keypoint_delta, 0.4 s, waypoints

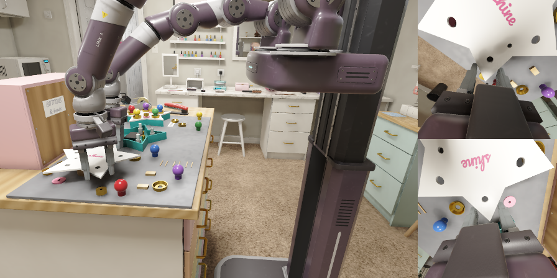R -310 293 729, -5 100 -4, -99 -4 11, 47. L -269 292 542, 0 100 0, 87 0 50, 45. Base. Camera 348, 1 35 94, 100 -2 0

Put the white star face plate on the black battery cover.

R521475625498499497507501496 L520475631496501500503501504 B500500500
